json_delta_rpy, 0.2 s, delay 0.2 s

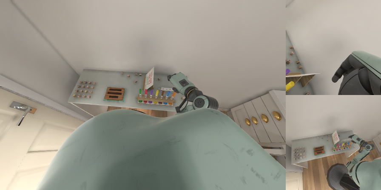R 277 -384 262, 40 -29 -87, 90 -4 43, 29, tips 19 23 149, 19 90 150, 8 52 89, -13 49 80. Base. Head -33 62. Camera 84 -35 775, 39 -25 -88, -54 -84 0

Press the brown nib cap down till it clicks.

{"done": true}
